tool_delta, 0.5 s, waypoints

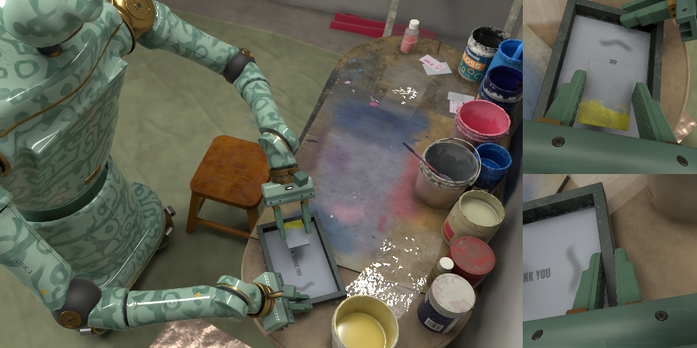R 85 993 399, 73 65 21, 24 5 -97, 12. L 68 929 545, 18 71 -68, -97 3 -23, 49. Camera 1012, -1 79 61, 100 1 0

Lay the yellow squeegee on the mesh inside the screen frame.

R500500500500500500488 L501500530501500501490
